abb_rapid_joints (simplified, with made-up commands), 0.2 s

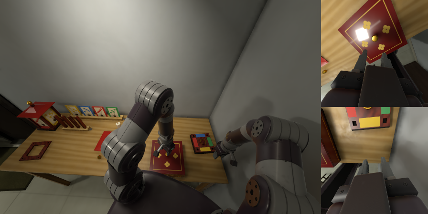R joints 2 26 37 95 0 22 -34, 420 -203 168, 0 0 -100, 53 -85 0, 38. L joints -16 16 26 129 0 6 -8, 308 117 204, 3 -1 -100, -41 -91 0, 42. Torso joints 783. Base. Camera 17 31 900, 65 27 -71, 38 -92 0
T_ROB_R: MoveAbsJ [2.2,25.7,37.1,95.5,-0.2,21.6,-34.2], v10, fine, tool0;
T_ROB_R: g_MoveTo 38.0;
T_ROB_L: MoveAbsJ [-16.2,16.3,26.5,129.2,0.1,6.3,-8.4], v10, fine, tool0;
T_ROB_L: g_MoveTo 42.3;
Set_torso [782.5];
Set_base [0.0,0.0,0.0];

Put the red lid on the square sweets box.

Stop;
